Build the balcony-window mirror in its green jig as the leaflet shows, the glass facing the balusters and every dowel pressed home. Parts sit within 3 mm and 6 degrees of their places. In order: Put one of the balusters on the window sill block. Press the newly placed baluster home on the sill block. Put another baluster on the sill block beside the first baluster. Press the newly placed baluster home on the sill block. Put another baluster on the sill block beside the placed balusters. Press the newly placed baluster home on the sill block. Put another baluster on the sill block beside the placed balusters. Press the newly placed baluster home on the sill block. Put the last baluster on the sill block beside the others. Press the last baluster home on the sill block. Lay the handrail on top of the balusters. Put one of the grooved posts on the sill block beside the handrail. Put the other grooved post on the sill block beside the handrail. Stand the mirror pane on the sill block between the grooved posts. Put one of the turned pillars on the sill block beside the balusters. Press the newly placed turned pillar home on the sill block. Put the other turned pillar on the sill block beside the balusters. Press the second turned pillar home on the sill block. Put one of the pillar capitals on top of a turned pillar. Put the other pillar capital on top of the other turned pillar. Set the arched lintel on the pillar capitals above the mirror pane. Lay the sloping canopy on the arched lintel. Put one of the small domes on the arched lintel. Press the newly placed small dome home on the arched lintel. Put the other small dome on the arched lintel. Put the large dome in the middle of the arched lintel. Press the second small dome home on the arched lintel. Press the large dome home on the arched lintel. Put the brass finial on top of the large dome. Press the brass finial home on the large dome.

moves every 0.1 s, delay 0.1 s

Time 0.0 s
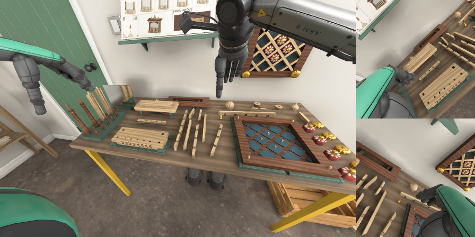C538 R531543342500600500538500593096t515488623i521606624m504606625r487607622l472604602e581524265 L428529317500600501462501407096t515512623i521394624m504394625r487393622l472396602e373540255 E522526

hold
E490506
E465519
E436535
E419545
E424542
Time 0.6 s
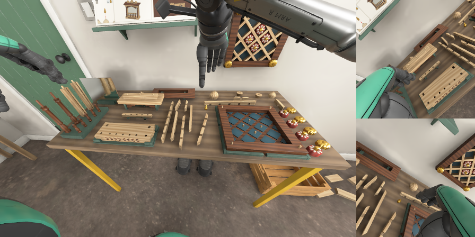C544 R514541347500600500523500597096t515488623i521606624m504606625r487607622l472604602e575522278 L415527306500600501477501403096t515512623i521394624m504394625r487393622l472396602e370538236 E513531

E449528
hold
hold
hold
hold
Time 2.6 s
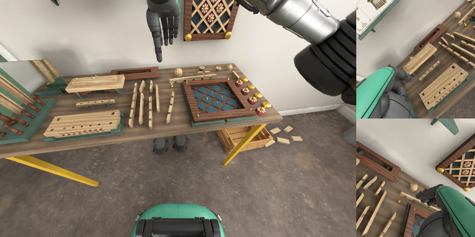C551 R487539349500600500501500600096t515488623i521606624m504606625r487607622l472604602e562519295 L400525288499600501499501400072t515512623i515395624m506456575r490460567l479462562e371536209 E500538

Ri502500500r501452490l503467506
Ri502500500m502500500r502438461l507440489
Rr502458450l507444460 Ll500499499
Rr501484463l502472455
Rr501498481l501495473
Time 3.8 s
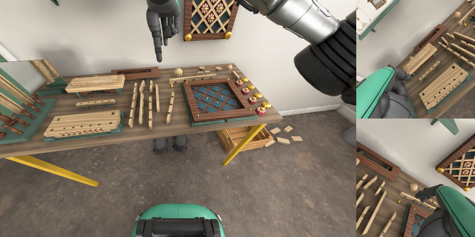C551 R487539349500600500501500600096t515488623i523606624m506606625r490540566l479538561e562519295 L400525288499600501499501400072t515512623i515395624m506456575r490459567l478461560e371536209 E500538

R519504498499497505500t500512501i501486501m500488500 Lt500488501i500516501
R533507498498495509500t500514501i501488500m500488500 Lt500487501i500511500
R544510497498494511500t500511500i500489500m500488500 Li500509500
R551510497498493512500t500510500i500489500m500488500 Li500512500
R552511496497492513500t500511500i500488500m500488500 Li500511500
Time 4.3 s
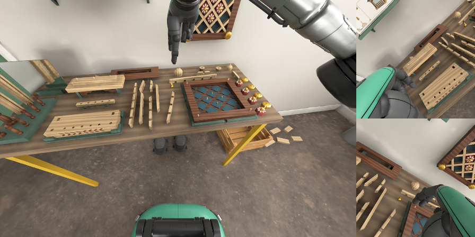C551 R502542347487599498494502600068t515505624i524586626m506589625r490540566l479539560e584529289 L400525288500600501499501400046t515496627i515415626m506456575r490459567l478461560e371536209 E500538

R551511496497492513500t500512500i500489500m500488500 L500499499t500498498i500511500
R551512497497493513500t500511500i500488500m500488500 Lt500493499i500512500
R551512497497493513500t500510500i500494500m500489500 Lt500490500i500506500
R551512497497492513500t500508500i500496500m500495500 Lt500489500i500505500
R550511497497492513500t500503500m500496500 Lt500489500
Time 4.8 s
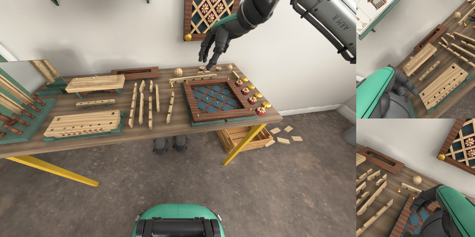C551 R528548345465593490480503598034t515521625i524570626m506571625r490540566l479539560e608540271 L400525288500600501499501400030t515488625i515431626m506457575r490459567l478461560e371536209 E500538

R548511497497493513500m500499500 Lt500489500
R542510497498494511500t500505499i500496499m500496499r500501499l500500499 Lt500499500i500503499r500500499
R535508498498495509500t500501500i500499500m500499500r500501500l500499500 Lt501489498i502514496m500500498r500500498l501500499
R526506499499496507500t500501500l500499500 Lt500497500i499500500m500500499r501500500l501500500
R518504499499498504500l500500501 Lt499496500i499496501
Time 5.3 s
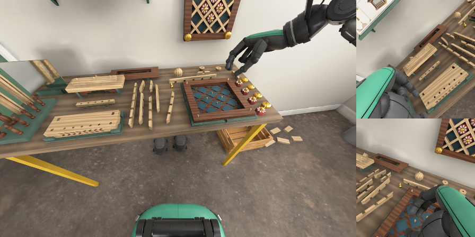C551 R548552343449585483469501595026t515526624i524567625m506567625r490540566l479539559e617543259 L400525288500600501499501400016t515478624i516437625m506456574r490459566l478461559e371536209 E500538

R509502499499499502500i500501500l500501500 Lm500500501r500500501
R503501500 Lt500499500
Lt500499500
hold
hold
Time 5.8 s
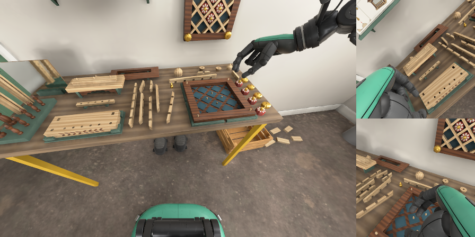C551 R553554343446582481467500594028t515525624i524568626m506568625r490541566l478539560e618544257 L400525288499600501499501400013t515473624i515434625m506456574r490459566l479461560e371536209 E500538

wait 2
L499500500500499499500
L498500501
L497501501501499498500e499505501
L497501501501499498500e499506503
L497501501501498497500e500506502
Re499502501 L497501502501498497500e500507503
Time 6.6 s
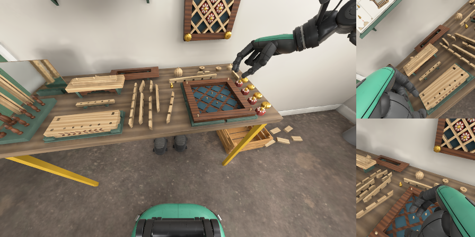C551 R552554343446582481467500594028t515525624i524568626m506568625r490541566l478539560e618544257 L399525288502600501500501400013t515473624i515434625m506456574r490459566l479461560e371537210 E500538

L496501503501498496500
Re500499499 L496501503501498496500e500508504
R500500499 L496503503501498495500e500512505
Re501498499 L496501505502498495500e500512507
L496502506501498495500e500512507
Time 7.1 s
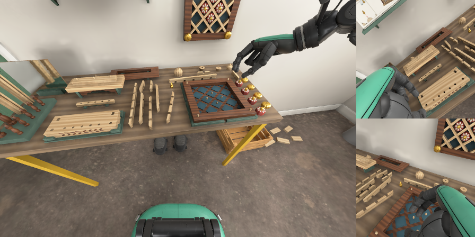C552 R552553343446582481467500594028t515525624i524568626m506568625r490541566l478539560e618544257 L397526290510599504504503400013t515473624i515434625m506456574r490459566l479461560e372542212 E500538

L497501506502498495500e501510508
L498503507501498494500e501511511
L499501509502499494500e501511512
L501502510501499494500e501511513
L502502510501499494500e501511513
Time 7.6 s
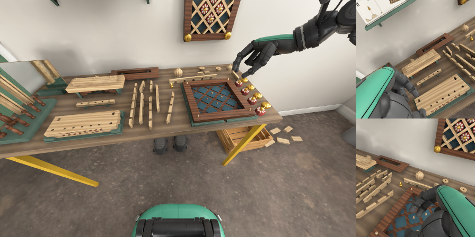C551 R552554343446582481467500594028t515525624i524568626m506568625r490541566l478539560e618544257 L396527294519598506508505400013t515473624i515434625m506456574r490459566l479461560e372548217 E500538

L503500511501500495500e501510516
L504500513501500495500e502510519
L506498514502500495500e502508519
L508498515502501495500e502506518
L509498515501501496500e503506522
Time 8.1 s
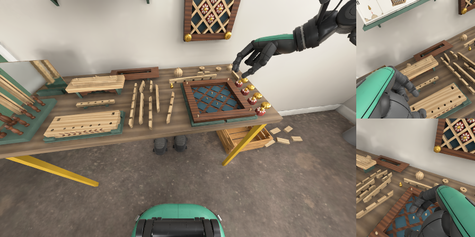C551 R552554343446582481467500594028t515525624i524568626m506568625r490541566l478539560e618544257 L399527301530595509509506401013t515473624i515434625m506456574r490459566l479461560e373553227 E500538

L511495516501501497500e503503523
L514496517501502497500e504502525
L516500520500502498500e504501524
L520505523498502500500e505500525
L523509525497502501500e506500525
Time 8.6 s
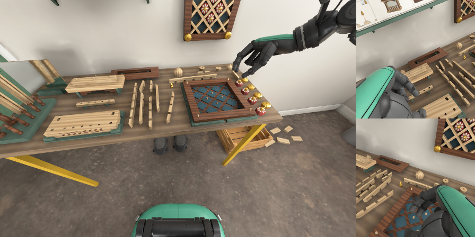C551 R552554343446582481467500594028t515525624i524568626m506568625r490541566l478539560e618544257 L405526309535593508506506400013t515473624i515434625m506456574r490459566l479461560e374553237 E500538

L526511525498502502500e507500525
L528512525498502503500e507499525
L529511523498503505500e507496524
L529510522498503506500e508494524
L529509520499502507500e508492522
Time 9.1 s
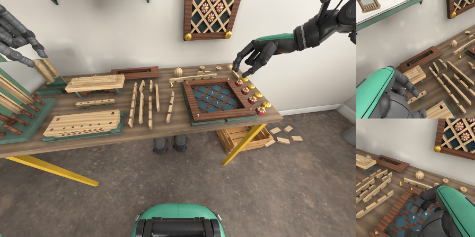C552 R552553343446582481467500594028t515525624i524568626m506568625r490541566l478539560e618544256 L420532323528596501501501400013t515473624i515434625m506456574r490459566l479461560e379551253 E500538

L529508518499502507500e507491520
L527507516500502508500e507489519
L525507515501501508500e507488517
L523506513501501509500e506486515
L521505511501501510500e506485514
